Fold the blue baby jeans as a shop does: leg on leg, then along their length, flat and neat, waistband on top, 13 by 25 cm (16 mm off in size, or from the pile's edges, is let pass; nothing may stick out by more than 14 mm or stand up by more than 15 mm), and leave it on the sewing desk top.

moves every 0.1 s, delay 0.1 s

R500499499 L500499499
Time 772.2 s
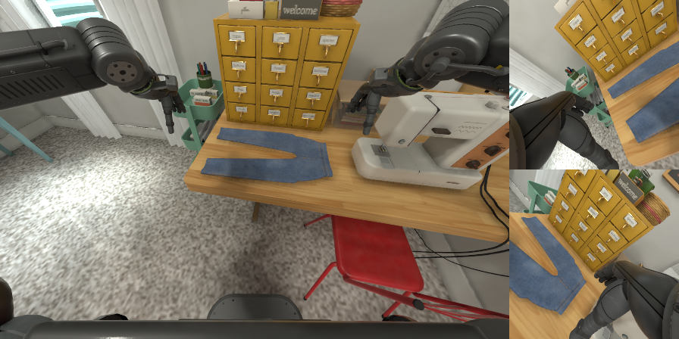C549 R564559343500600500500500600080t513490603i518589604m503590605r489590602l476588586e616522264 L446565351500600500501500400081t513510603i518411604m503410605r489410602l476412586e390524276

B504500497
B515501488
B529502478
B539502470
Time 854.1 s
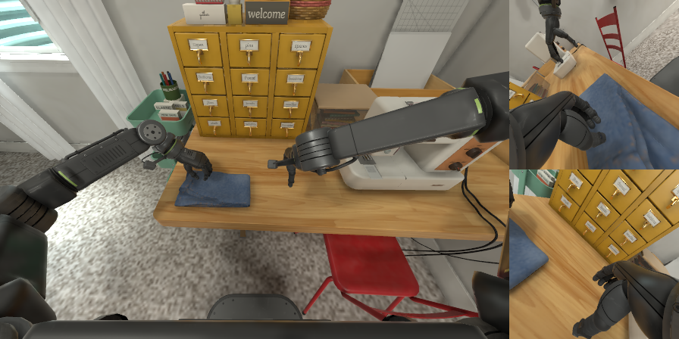C549 R525598331500600500500500600071t512497604i518582605m503581605r489582603l476582589e593521291 L453615341502600500400502500015t512475605i518447605m503447605r490447602l477445592e390572281

L500499508t500505499i500495500m500495500r500495500l500495500
L499500509t500503500i500497500m500497500r500497500l500497500
L499500510t501506500i500494500m500495500r500494500l500495500
L499499510t501503500i500497500m500497500r500497500l500497500
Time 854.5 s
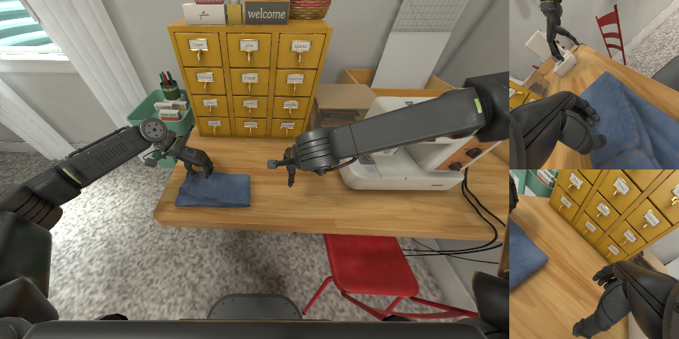C549 R525598331500600500500500600071t512497604i518582605m503581605r489582603l476582589e592521291 L453615343501600500400501500023t512478604i518443605m503443605r490443602l477441592e392572282

L499499511500500501500t500506500i500494500m500494500r500494500l500494500
L499499511t500503500i500497500m500497500r500498500l500497500e508495510
L499500512t500507500i500494500m500494500r500494500l500494500
L498500513500499501500t500503500i500498500m500498500r500498500l500498500
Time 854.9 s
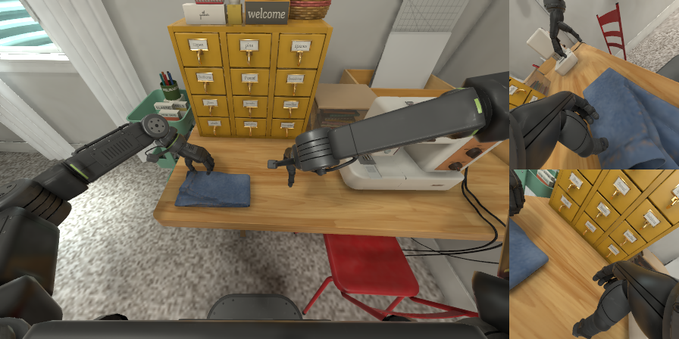C549 R525598331500600500500500600071t512497604i518582605m503581605r489582603l476582589e592521291 L452615347501600500400501501034t512483604i518438605m503437605r490437602l477435592e394572285

L498500513t500507500i500493500m500493500r500493500l500496500
L498500514t500502500i500498500m500498500r500498500e510496510
L498501515501499501500t500507500i500493500m500493500r500493500l500492500
L497502516501498501500t500502500i500498500m500498500r500498500l500497500
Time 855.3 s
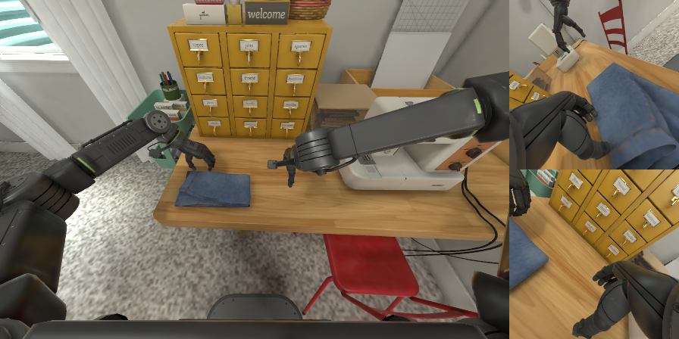C549 R525598331500600500500500600071t512497604i518582605m503581605r489582603l476582589e592521291 L451616352500600499400500500045t512489604i518432605m503432605r490432602l477431592e397571288

L497504516t500507500i500493500m500493500r500493500l501496500
L497505515500497500500t500502500i500499500m500499500r500498500l500499500
L497506513t500507500i500494500m500494500r500494500l500494498
L498506510501497500500t500502500i500498500m500498500r500498500l499496499
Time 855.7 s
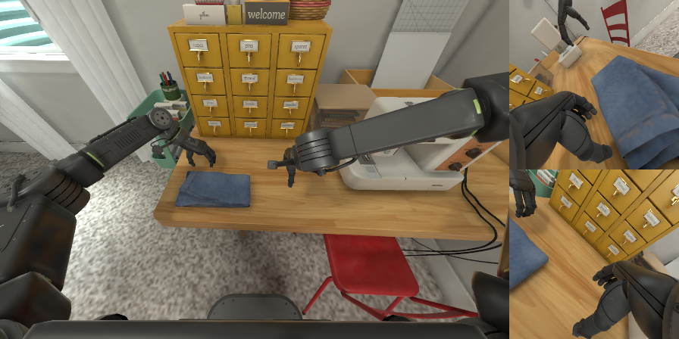C549 R525598331500600500500500600071t512497604i518582605m503581605r489582603l476582589e592521291 L450617358500600499400500497055t512495604i518427605m503427605r489426602l478427592e401570292

L499507506t500507500i500493500m500493500r500493500l500494497
L499507503t500502500i500498500m500498500r500498500l500498499
L499509501t500506500i500494500m500494500r500494500l500494498
L500510500t500505500i500495500m500495500r500495500
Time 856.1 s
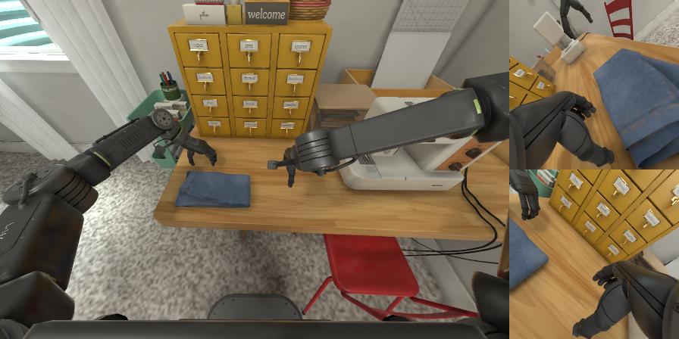C549 R525598331500600500500500600071t512497604i518582605m503581605r489582603l476582589e592521291 L450620361500600500400500495066t512500604i518421605m503422605r489421603l477422591e403572293

L501510500
L501510499
L500509499
L500509499
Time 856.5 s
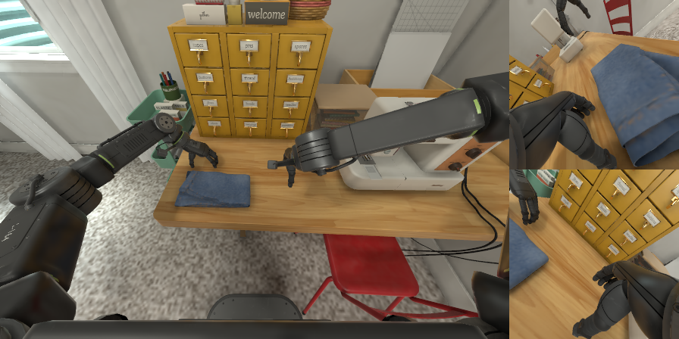C549 R525598331500600500500500600071t512497604i518582605m503581605r489582603l476582589e592521291 L449624362500600500400500495076t512505604i518416605m503417605r489416603l477418589e404573293

hold
hold
hold
hold
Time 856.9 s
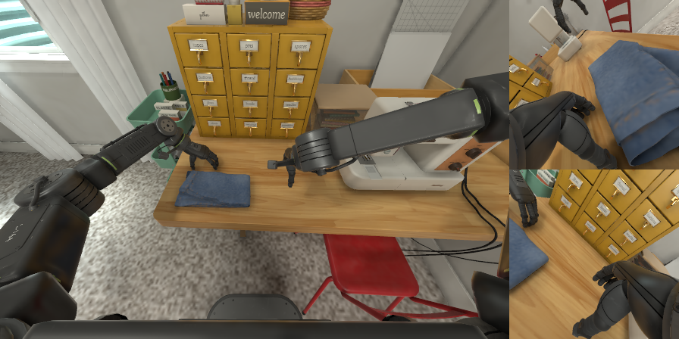C549 R525598331500600500500500600071t512497604i518582605m503581605r489582603l476582589e592521291 L449626362500600500400500495076t512505604i518416605m503417605r489416603l477418589e405574293

hold
hold
L500499499
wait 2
L502499497500499500500
L505499495
L507499494
L507499494
L506499494
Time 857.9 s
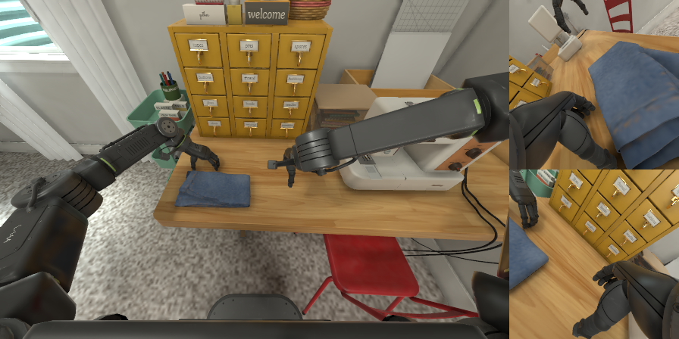C549 R525598331500600500500500600071t512497604i518582605m503581605r489582603l476582589e592521291 L451626361500600500400500494076t512505604i518416605m503417605r489416603l477418589e404575293

L504499494
L502499494
L500499494
L500499494
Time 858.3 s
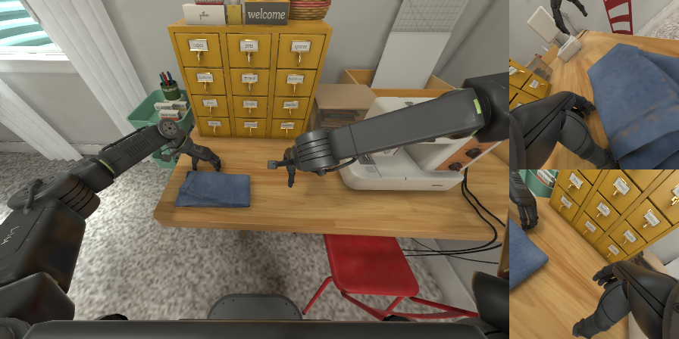C549 R525598331500600500500500600071t512497604i518582605m503581605r489582603l476582589e592521291 L452626359500600500400500494076t512505604i518416605m503417605r489416603l477418589e403575292

L500500495
L500500495
L500499495
L500499494
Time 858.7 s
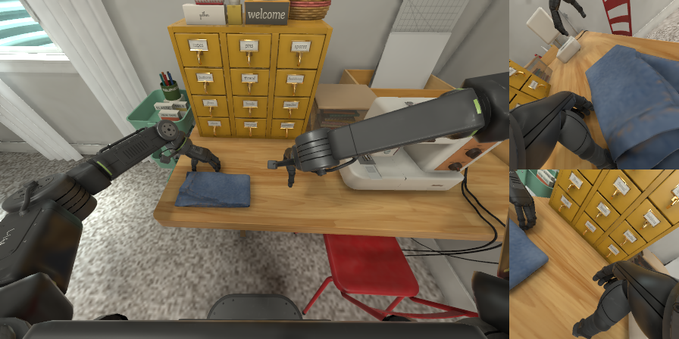C549 R525598331500600500500500600071t512497604i518582605m503581605r489582603l476582589e592521291 L452626357500600500400500494076t512505604i518416605m503417605r489416603l477418589e401575291

L500499495
L501500495
L501499496t501500500
hold
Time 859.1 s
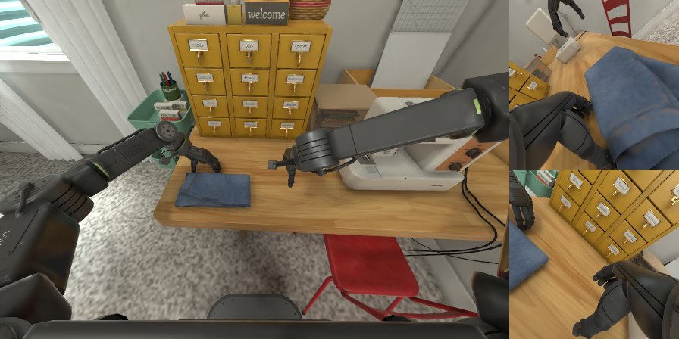C549 R525598331500600500500500600071t512497604i518582605m503581605r489582603l476582589e592521291 L452626356500600500400500494076t512505604i518416605m503417605r489416603l477418589e400575290

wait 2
L500500498
L501500497e499496501
L501500496e499497501
L500499496
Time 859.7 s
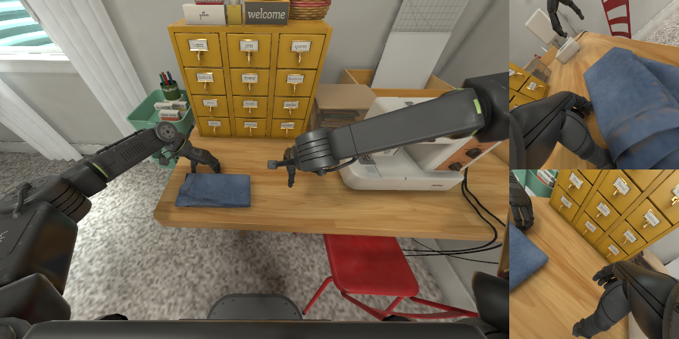C549 R525598331500600500500500600071t512497604i518582605m503581605r489582603l476582589e592521291 L452626355500600500400500494076t512505604i518416605m503417605r489416603l477418589e400575289

L500499496
L500499496
Lt501499501
hold
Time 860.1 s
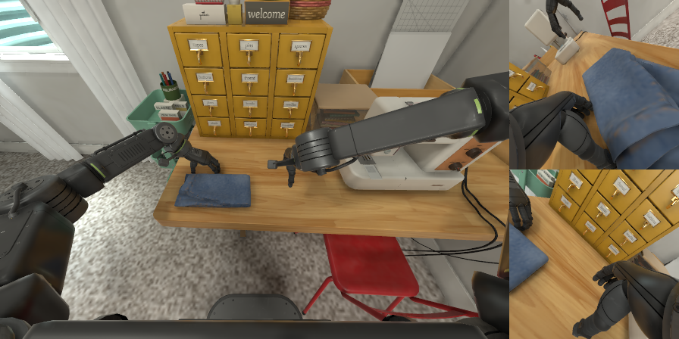C549 R525598331500600500500500600071t512497604i518582605m503581605r489582603l476582589e592521291 L452626354500600500400500494076t512505604i518416605m503417605r489416603l477418589e399574289

L501499498
hold
Lt501500500
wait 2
L500500501500501500500
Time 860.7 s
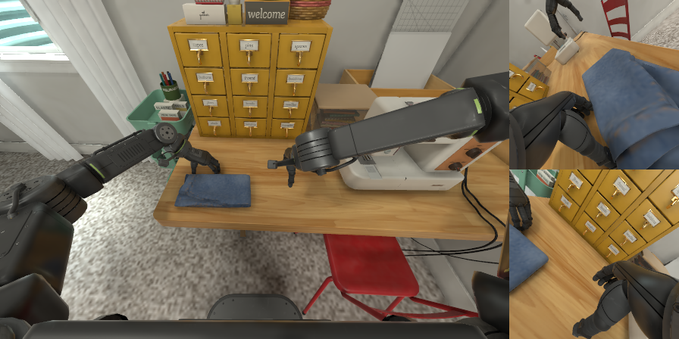C549 R525598331500600500500500600071t512497604i518582605m503581605r489582603l476582589e592521291 L452626354500600500400500494076t513505605i518416605m503417605r489416603l477418589e398574288

L500499504t501500499
L500499507
L500498508
L501496509
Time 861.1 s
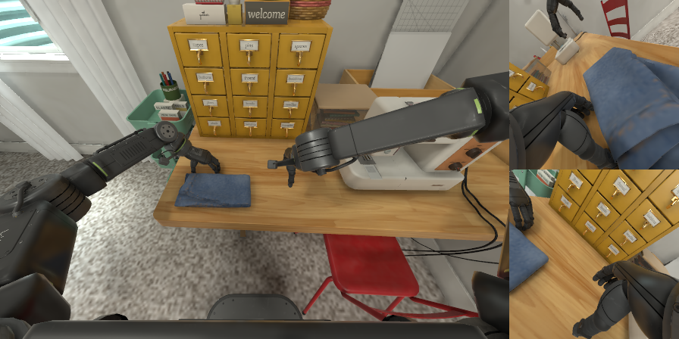C549 R525598331500600500500500600071t512497604i518582605m503581605r489582603l476582589e592521291 L452626356500600500400500495076t513505604i518416605m503417605r489416603l477418589e400574290

L501494509t499500500
L500490508
L500487506500500500500
L500482503
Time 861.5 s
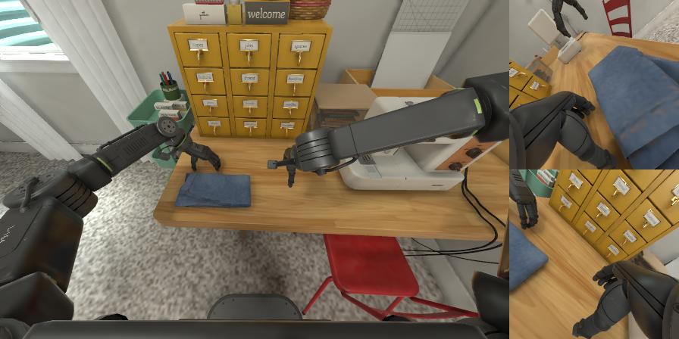C549 R525598331500600500500500600071t512497604i518582605m503581605r489582603l476582589e592521291 L452624359500600500400500495076t513505604i518416605m503417605r489416603l477418589e402573292

L500478500
L500475497
L500476495e494486499
L501483495
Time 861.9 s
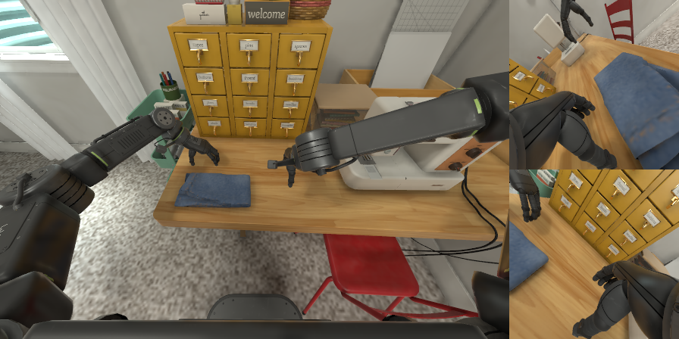C549 R525598331500600500500500600071t512497604i518582605m503581605r489582603l476582589e592521291 L452616359500600500400500495076t513505604i518416605m503417605r489416603l477418589e402571292

hold
hold
hold
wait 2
L498499496t500497501i500501500m500501500r500504500l500502501
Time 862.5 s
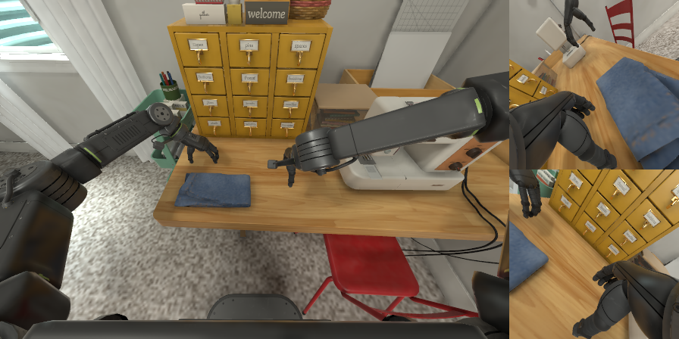C549 R525598331500600500500500600071t512497604i518582605m503581605r489582603l476582589e592521291 L452613358500600500400500495076t513505604i518416605m503417605r489416603l477418589e400568292

L495499492t500492501i500503500m500502500r500506500l500504502
L492498488t500496500i500502500r500501500l500502501
L491498486499501501500t500496500i500505500m500505500r500503500l500504502
L490498485t500497500i500505500m500505500r500504500l500504501
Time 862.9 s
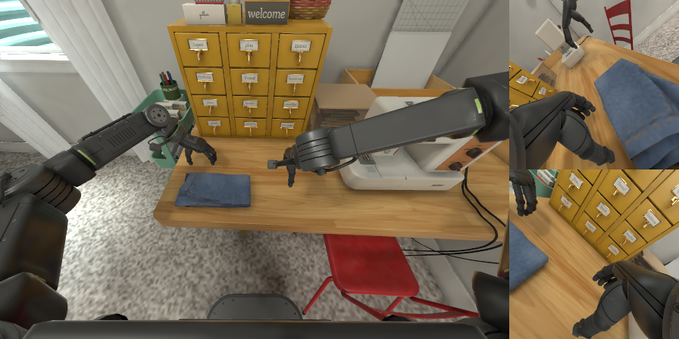C549 R525598331500600500500500600071t512497604i518582605m503581605r489582603l476582589e592521291 L450613356500600500400500495068t513499605i518419605m503418605r489420603l477421590e398568290

L490498484499501501500t500495500i500505500m500505500r500506500l500504501
L489498483499501501500i500505500m500505500l500504501
L488498482499501501500t500496500i500505500m500505500r500504500l500505500
L487499481499501501500t500496500i500505500m500505500r500504500
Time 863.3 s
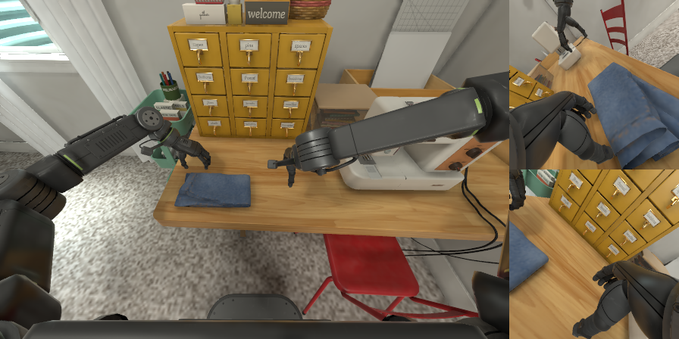C549 R525598331500600500500500600071t512497604i518582605m503581605r489582603l476582589e592521291 L446613350499600499400498496057t513495605i518426605m503425605r489425603l477426592e394567286

L487499481499501501500t500496500i500505500m500505500r500504500l500505500
L487500481498501501500t500496500i500505500m500505500r500504500
L487500481498501501500t500496500i500505500m500505500r500505500l500504500
L487501480498502501500t500496500i500505500m500505500r500505500
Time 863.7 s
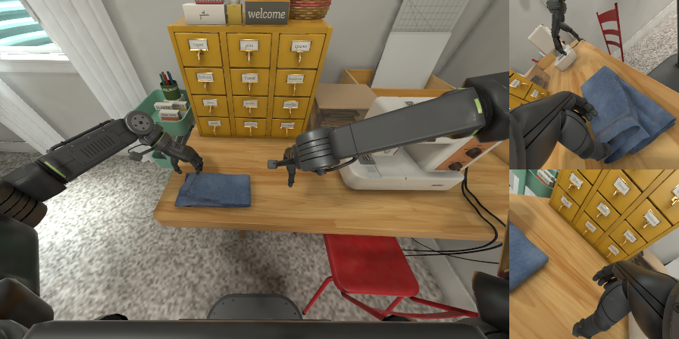C549 R525598331500600500500500600071t512497604i518582605m503581605r489582603l476582589e593521291 L442613344497600497400497497046t513490605i518432605m503431605r489430603l477432592e389567281

L486502479498502502500t500496500m500504500r500505500
L486505480498501502500t500499500i500501500m500501500
L488508481498501502500t500493499i500504500m500502500e491496488
L491510486498501502500t500499500i500501500m500501500
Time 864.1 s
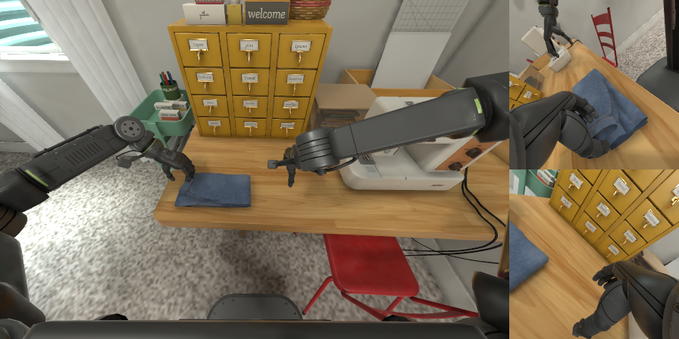C549 R525598331500600500500500600071t512497604i518582605m503581605r489582603l476582589e593521291 L437614337495600495400495499039t513487605i518436605m503435605r489436603l477434591e385566275

L495511491498501502500t500496500i500502500m500502500
L497513495t500501500i500499500m500501500
L499514498i500499500m501500500
L500514499m500499500
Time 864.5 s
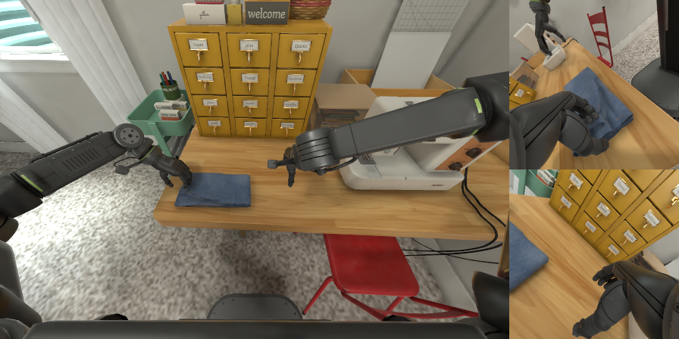C549 R525597331500600500500500600071t512497604i518582605m503581605r489582603l476582589e593521291 L434619334493600493400493500034t513484604i518437605m503437605r490436603l477434591e383566273

L501513499
L501509499
hold
hold
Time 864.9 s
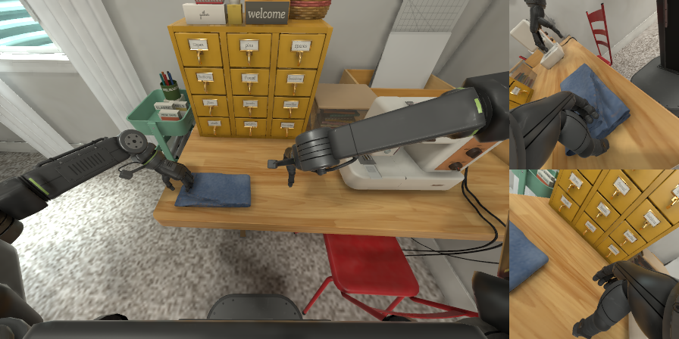C549 R525597331500600500500500600071t512497604i518582605m503581605r489582603l476582589e593521291 L434623334493600493400493500036t513485604i518437605m503436605r489436603l477434591e384568273

hold
hold
Li500499500
hold
L501500499
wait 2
L501501499m500499501
L501502499
L500503499
L500504499
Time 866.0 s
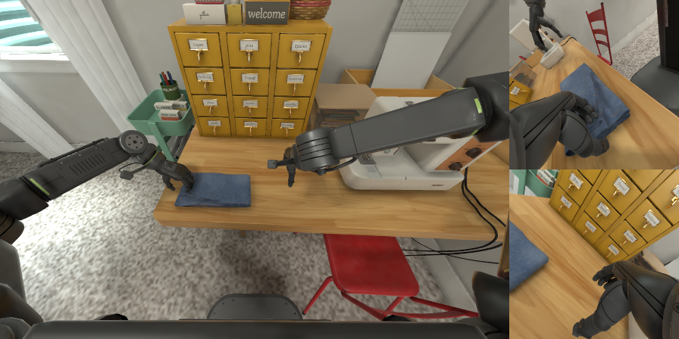C549 R525597331500600500500500600071t512497604i518582605m503581605r489582603l476582589e593521292 L435623334493600493400493500036t513485604i518437605m503437605r490436603l477434591e384568273

L500504499r500499499
hold
L500504499
hold
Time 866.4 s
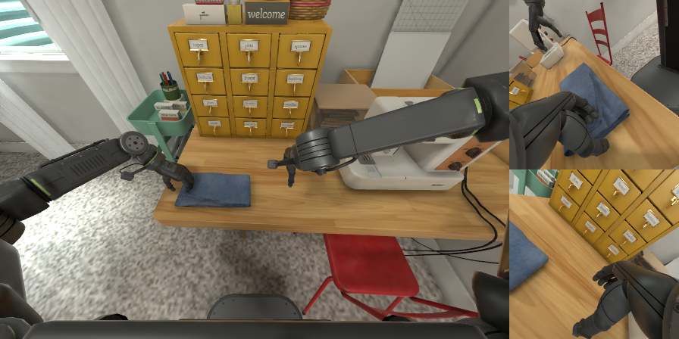C549 R525598331500600500500500600071t512497604i518582605m503581605r489582603l476582589e592521292 L434624334494600494400494500035t513485604i518437605m503437605r490436601l477434591e384568273

L500504499
L500505499m500498501r500499501
Li500498500
Lm500497501
hold
L500505499i500498501
Lm500497502
Lm500496502
hold
Li500497500r500498500
Lm500496502
hold
Li500497501m500495503
hold
Li500496501r499498501
L500506499
Lm500494502
L500505499
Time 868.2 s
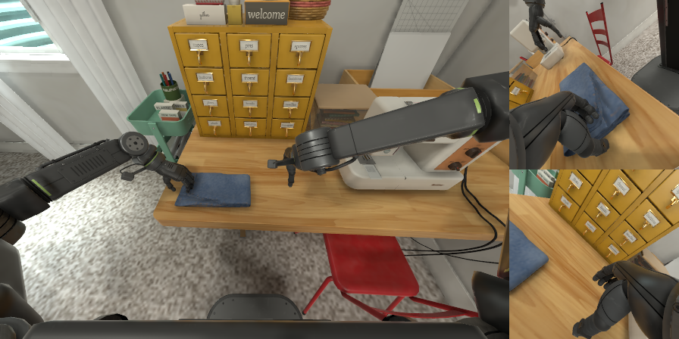C549 R525598332500600500500500600071t512497604i518582605m503581605r489582603l476582589e592521292 L434624334494600494400494500036t513485604i518436606m504437605r489435602l477434591e384568274

Li500496500r500499500
hold
Lm500494502
hold
Li500497500
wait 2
L500499499
L500497498r501500500
L500494498498499502500i500498500m500493501
L501490498
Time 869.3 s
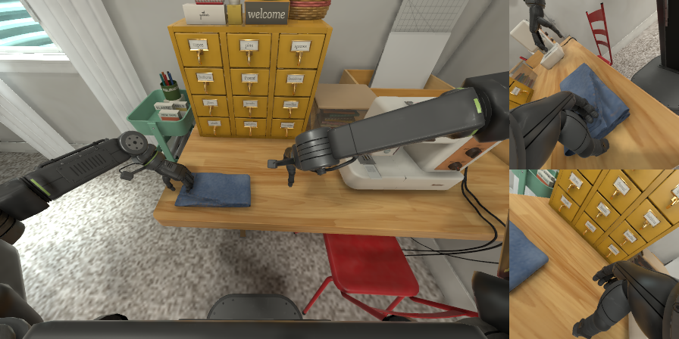C549 R525597331500600500500500600071t512497604i518582605m503581605r489582603l476582589e592521292 L434623334494600494400494500037t513485604i518435605m504436606r489435602l477434591e384568273

L502486500500500501500m500496500r500501500
L503484502502500499500i500502500m500499500
L504484505502500498500m500503499
L505484507502500497500i500502500m500505499
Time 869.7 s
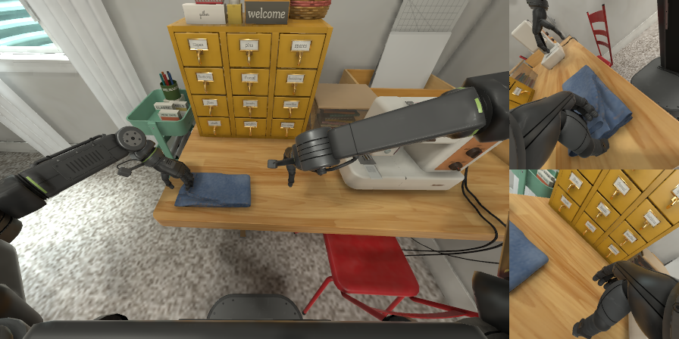C549 R525597331500600500500500600071t512497604i518582605m503581605r489582603l476582589e593521291 L435619334493600493400493500040t513485604i518434605m503431606r490436602l477434591e383567273

L506486508502500497500m500505499
L507488508503500497500i500501500
L508491509503500498500
L508493509503500498500
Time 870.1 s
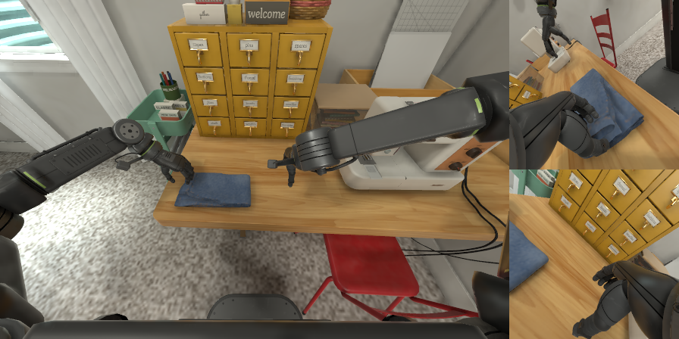C549 R525597331500600500500500600071t512497604i518582605m503581605r489582603l476582589e593521291 L437615337497600496400497500036t513485604i518436605m504436605r490436602l477434591e384566275

L508495508
L507496507501500499500
L505497504501500499500
hold
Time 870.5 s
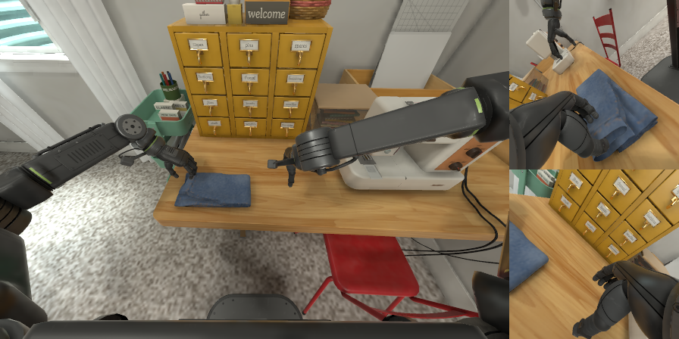C549 R525597331500600500500500600071t512497604i518582605m503581605r489582603l476582589e593521291 L439613340499600498400499500036t513485604i518436605m504436605r490436602l477434591e386566277

hold
hold
R502497499t501498500i500502500m500503500r500503500l500502499 L499495499500498500500t500503500i500497500m500497500r500497500l500497500
R504494500m500502500r500502500 L498490499500496500500
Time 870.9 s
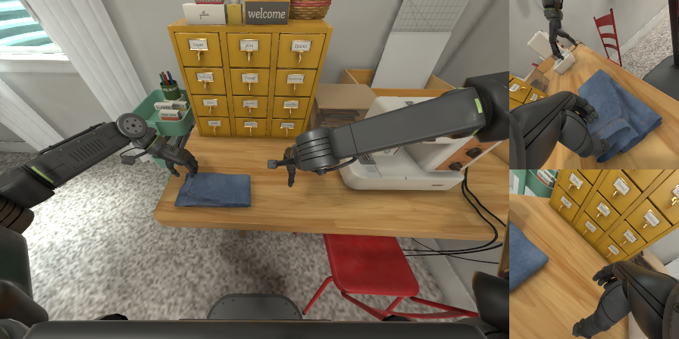C549 R525597331500600500500500600071t512497604i518582605m503581605r489582603l476582589e593521291 L440612341499600499400499500036t513485604i518436605m504436605r490436602l477434591e386566277

R505491499500499500500t500495500i500504500m500505500r500505500l500504498 L497485498500494500500t500506500i500495500m500495500r500495500l500497500
R506490499t500498501i500501500m500502500r500502499l500501499 L496483497501494500500t500503500i500498500m500498500r500498500l500498500
R507488499t500495499i500505499m500506500r500506499l500504498 L495481497501493500500t500506500i500494500m500494500r500494500l500494500
R508487500 L494479497501492500500t500502500i500498500m500498500r500498500l500497500
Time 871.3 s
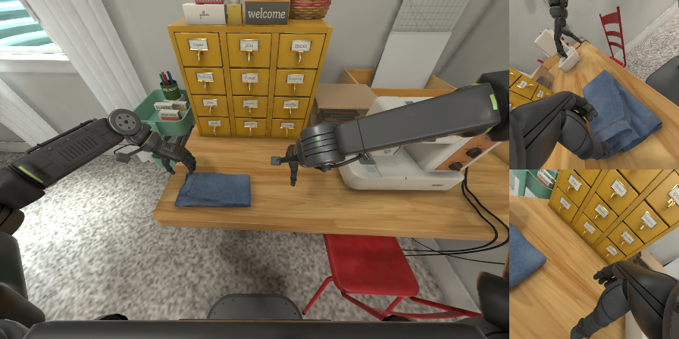C549 R527594331500600500499500600080t512493604i518585605m503585605r489586602l476585588e594520290 L438607341499600499400499493045t513489604i518432605m503432605r490432602l477430592e384565275

R509486500 L493477497500491500500t500507500i500493500m500493500r500493500l500496500
R509485500 L492476496500490499500t500502500i500498500m500499500r500498500
R510484500 L491475496500490499500t500507500i500494500m500494500r500494500l500495499
R510484499 L491475496500489499500t500502500i500498500m500498500r500498500l500498500e493489490
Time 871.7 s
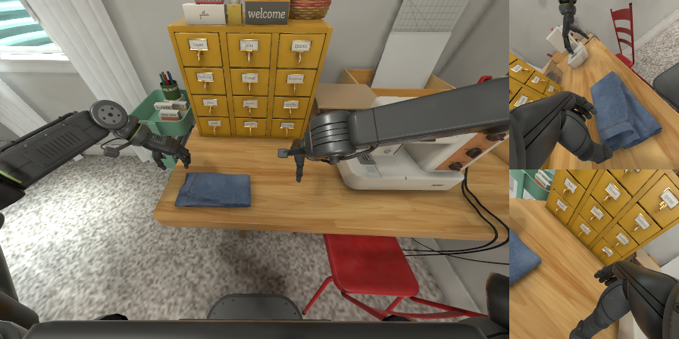C549 R530590332500600500499500600080t513490603i518589604m503590605r489590602l476588586e598519286 L436599340500600500402500481056t512494604i518426605m503427605r490426602l477425592e382562272

R510484499 L490476496500488500500t500507500i500493500m500493500r500493500l500494498e493489489
R510484500 L490476496500487500500t500502500i500498500m500498500r500498500l500498499e493487489
R510483500 L489476496500486500500t500507500i500494500m500493500r500493500l500494497e493491487
R510483500 L489476496500486500500t500503500i500498500m500498500r500498500l500498499e494491489
